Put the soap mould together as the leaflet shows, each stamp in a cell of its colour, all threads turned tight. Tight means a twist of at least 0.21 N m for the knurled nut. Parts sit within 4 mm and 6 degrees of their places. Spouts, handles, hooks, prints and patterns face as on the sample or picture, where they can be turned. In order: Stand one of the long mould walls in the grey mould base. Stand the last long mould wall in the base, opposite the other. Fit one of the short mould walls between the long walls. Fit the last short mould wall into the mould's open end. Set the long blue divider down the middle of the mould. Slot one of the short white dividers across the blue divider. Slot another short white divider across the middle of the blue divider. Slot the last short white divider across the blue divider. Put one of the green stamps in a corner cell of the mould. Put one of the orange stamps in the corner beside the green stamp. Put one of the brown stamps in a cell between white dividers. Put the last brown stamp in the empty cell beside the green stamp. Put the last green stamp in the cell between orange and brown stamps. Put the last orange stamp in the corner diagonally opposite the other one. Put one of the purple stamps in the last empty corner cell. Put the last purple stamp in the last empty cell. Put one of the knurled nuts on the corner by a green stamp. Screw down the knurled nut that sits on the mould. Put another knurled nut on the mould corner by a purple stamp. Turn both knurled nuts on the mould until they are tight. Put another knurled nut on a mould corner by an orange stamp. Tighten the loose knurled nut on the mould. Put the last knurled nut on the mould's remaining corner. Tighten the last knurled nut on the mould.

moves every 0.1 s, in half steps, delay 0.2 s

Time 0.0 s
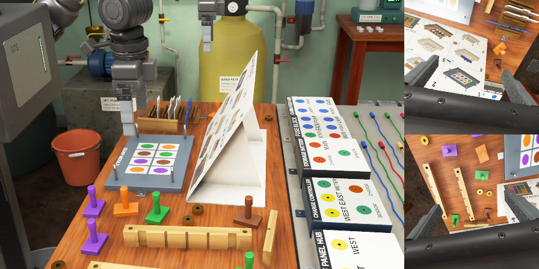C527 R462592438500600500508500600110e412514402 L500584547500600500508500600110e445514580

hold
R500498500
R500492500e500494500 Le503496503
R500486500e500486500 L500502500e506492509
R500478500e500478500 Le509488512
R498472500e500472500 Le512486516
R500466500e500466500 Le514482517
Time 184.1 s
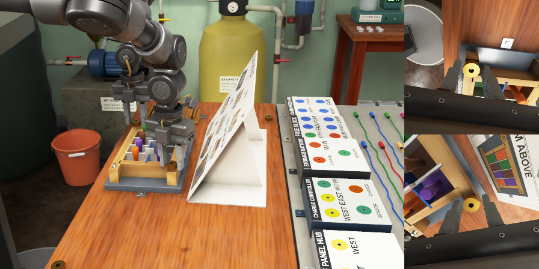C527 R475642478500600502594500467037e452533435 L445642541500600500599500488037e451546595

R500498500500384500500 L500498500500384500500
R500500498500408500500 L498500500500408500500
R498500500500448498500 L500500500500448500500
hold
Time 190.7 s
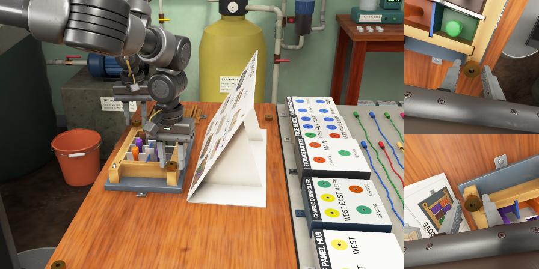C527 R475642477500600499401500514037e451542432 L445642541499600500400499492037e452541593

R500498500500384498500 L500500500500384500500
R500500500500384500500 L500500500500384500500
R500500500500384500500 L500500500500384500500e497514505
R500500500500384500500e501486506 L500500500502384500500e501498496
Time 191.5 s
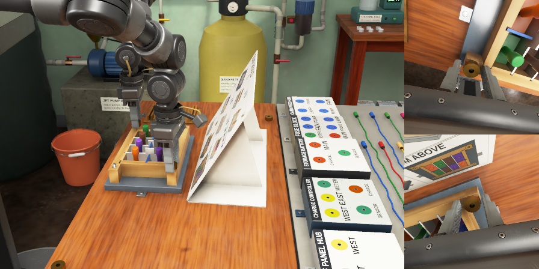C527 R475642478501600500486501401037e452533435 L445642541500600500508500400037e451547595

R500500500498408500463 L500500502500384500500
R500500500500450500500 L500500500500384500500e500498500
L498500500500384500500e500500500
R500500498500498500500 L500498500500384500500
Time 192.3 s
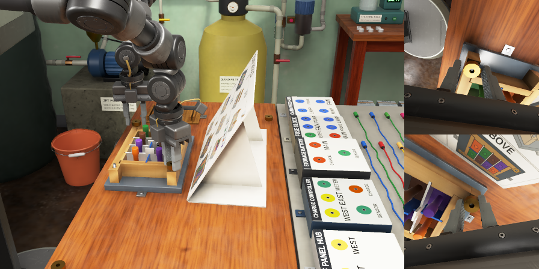C527 R475642478501600501562500422025e452532436 L445642541500600500600500503037e451548596

L500500500500500500463
R500502498
hold
hold
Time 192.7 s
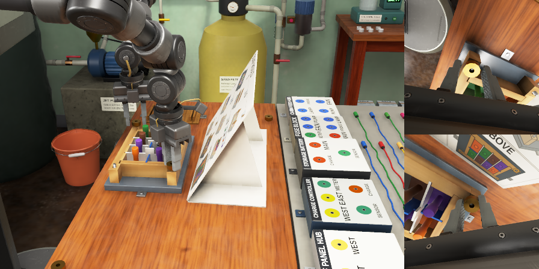C527 R475642478501600501562500422025e452532436 L445642541500600500599500511037e451549596

hold
hold
R500502498500524500500
R500502498500564500500
R500502498500598500500 L500502498
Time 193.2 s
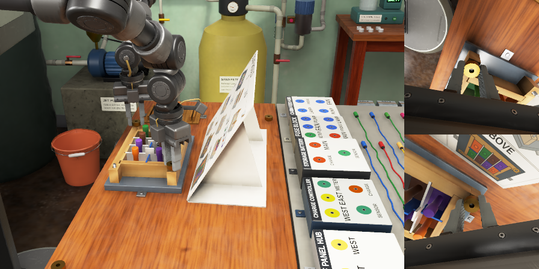C527 R475642478501600501562500422025e452532436 L445642541500600500599500511025e451549596

R500502498500612500500
R500502498500616500500 L500502498500524500500
R500502498500616500500 L500502498500566500500e504484491
R500502498500616500500 L500502498500602500500
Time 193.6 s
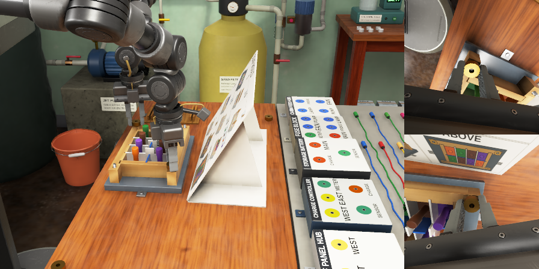C527 R475642478502600501514500401025e451536433 L445642541500600500599500511025e451549596

R500502500500614500500 L500502498500616500500
R500502500500614500500e495522495 L500502498500618500500
R500502500502612500500 L500502498500618500500
R500502500502614500500 L500502498500620500500e505476487
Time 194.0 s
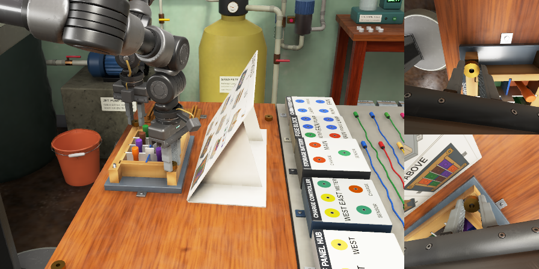C527 R475642477501600499440500420025e450542431 L445642541500600500590500456025e451545595

R500502500502614500500 L500502498500620500500
R500502500502614500500 L500502498500620500500
R502500502502614500500e498514498 L500502498500620500500e503476485
R502500502502592500500e500500500 L500502500500620498500
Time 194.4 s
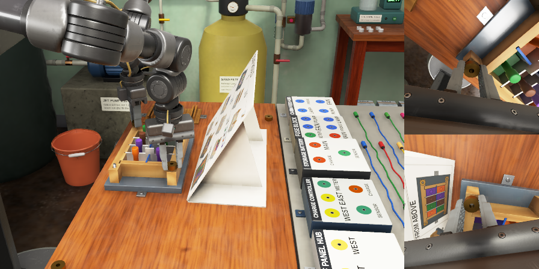C527 R475642477500600498402500483025e449547430 L445642541500600500532500405025e452541593

R502500502500552500500 L500502500500620498500
L500502500500618500500
L500502500500618500500
L500502500500594500500e500500500
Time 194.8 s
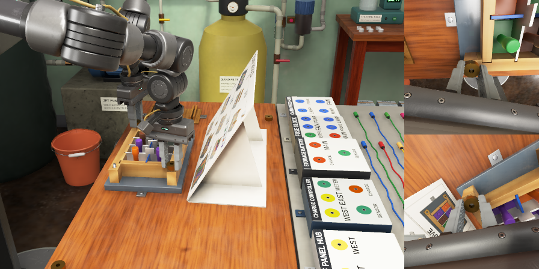C527 R475642477499600498409500541025e449548431 L445642541500600500454500411025e453536590

L500502500500552500500
hold
hold
hold
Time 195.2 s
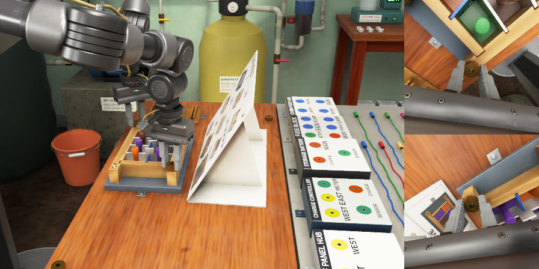C527 R475642477499600498410500543025e449548431 L445642541500600500411500455025e453535589

R502500502502534498500 L500502500500534500500
R502500502502568498500e499502496 L500502500500568500500
R502500502502590498500e502496500 L500502500500590500500e500500500
R504500501500588500500 L500502500500588500500
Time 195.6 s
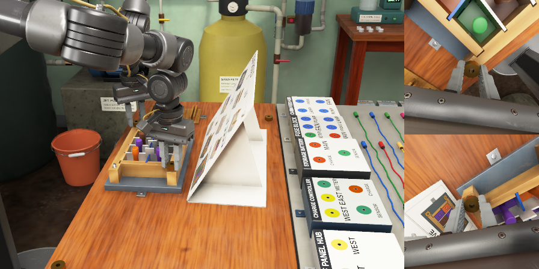C527 R475642477499600498412500548025e449548430 L445642541500600500408500462025e453535589

R504500501500562500500 L500502500500560500500e499508506
hold
hold
hold
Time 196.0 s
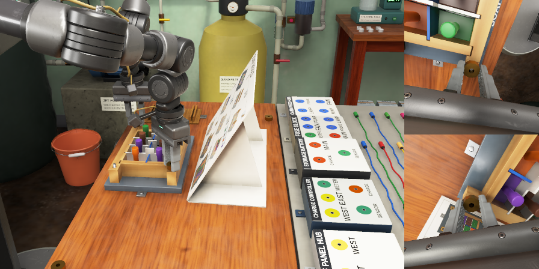C527 R475642478498600499448500585027e449549430 L445642541500600500401500513025e453535588

R502500498500504498512 L500500500500504500513
hold
hold
hold
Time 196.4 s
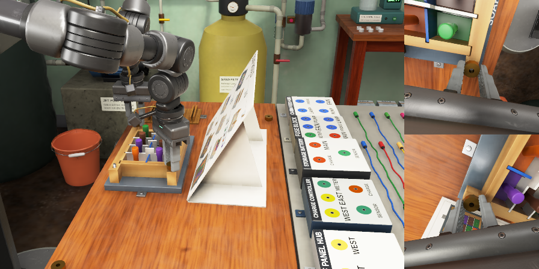C527 R475642477499600499451500587032e449549430 L445642541500600500401500516025e453535589

hold
hold
hold
hold
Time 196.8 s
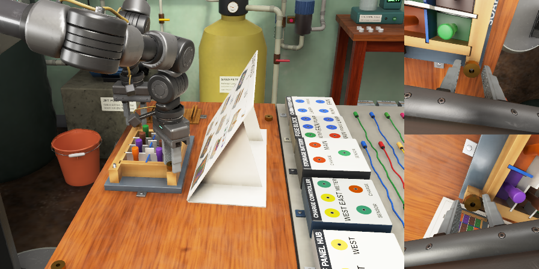C527 R475642477499600499452501588038e449549430 L445642541500600500401500516038e453535589

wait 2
R498498500500498500500 L500498500
R497484497500496500500e503478493 L501484504
R491468488500490500506e505458485 L500468510
R479460472500476500500e498454466 L502460528
R463466455500462502500e488464445 L503462549
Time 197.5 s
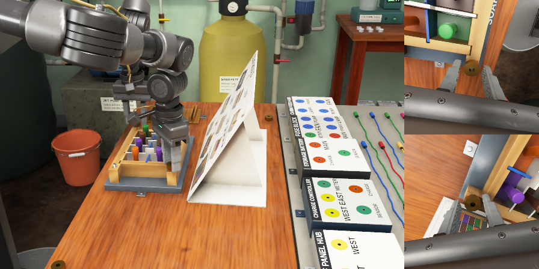C527 R475641477500600499450501587038e449548430 L445641542500600500401500517038e453534589

R450478435500448500500e477470427 L504470573
R441490421500436500500e466480413 L506480591
R435496414500428500500e459484409 L507486601e478490603
R435498414500428502500 L507488603e468504614
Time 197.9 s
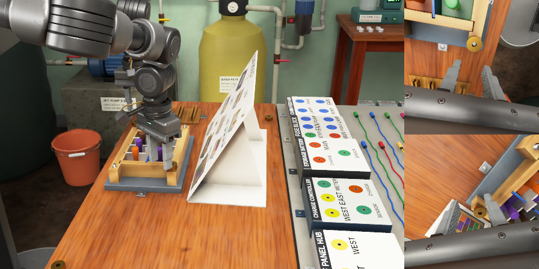C527 R468635467500600499428501569044e447540420 L446634552500600500401500517038e452528598

R435500412500428500500 L507492603e463504609
R435500414500428500500 L508492599e461492597
R433500413500426500500 L504492583
R433500411500426502500 L503492567e467498563
